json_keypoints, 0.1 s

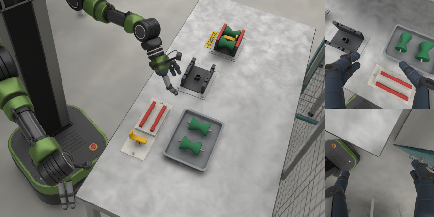R 596 -222 94, 4 1 -100, 84 -54 3, 126, tips 0 -75 146, 12 74 147, -12 74 147. L 528 312 169, 36 43 -83, 71 -70 -5, 82, tips 0 50 146, 12 -49 147, -12 -49 147. Base. Camera 1127 -413 1173, -41 47 -78, 67 74 9
{"right": {"points": [592.0, -223.2, 214.0, 534.7, -182.9, 92.2, 657.8, -261.5, 95.9], "thumb": [0.0, -74.8, 145.6], "index": [11.5, 73.6, 146.7], "middle": [-11.5, 73.6, 146.7]}, "left": {"points": [484.3, 260.9, 268.9, 563.7, 276.4, 166.7, 491.3, 348.0, 172.1], "thumb": [0.0, 50.2, 145.9], "index": [11.5, -49.0, 146.9], "middle": [-11.5, -49.0, 146.9]}, "base": [0.0, 0.0, 0.000]}

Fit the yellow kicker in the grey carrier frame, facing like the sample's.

{"right": {"points": [592.2, -223.2, 214.0, 534.8, -182.9, 92.3, 658.0, -261.4, 95.9]}, "left": {"points": [508.2, 217.8, 262.0, 567.8, 219.3, 149.7, 515.4, 284.5, 154.0], "thumb": [0.0, 42.2, 145.4], "index": [11.5, -43.0, 146.9], "middle": [-11.5, -43.0, 146.9]}, "base": [0.2, -0.2, 0.000]}
